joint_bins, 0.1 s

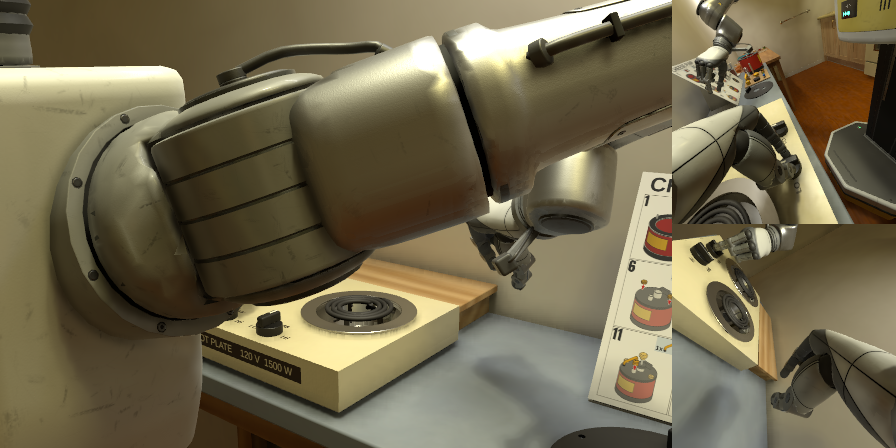R joints 98 73 -101 121 -147 17 -138, 606 -128 150, 56 11 -82, 30 90 33, 14, tips 15 29 134, 16 72 135, 6 47 80, -11 44 71. L joints 37 70 -30 130 113 -73 -24, 433 211 92, -25 -6 -97, -4 100 -5, 3, tips 16 -36 134, 17 -62 136, 7 -49 68, -11 -47 60. Torso joints 634. Base. Camera -159 -488 412, 75 62 -23, 64 -77 -2

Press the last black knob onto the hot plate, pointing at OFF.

128 128 128 128 128 128 128 34 128 128 128 128 128 128 128 128 128 128 128 128 128 128 128 128 128 128 128 7 128 128 128 128 127 128 128 128 128 128 128 128 128 128 128 128
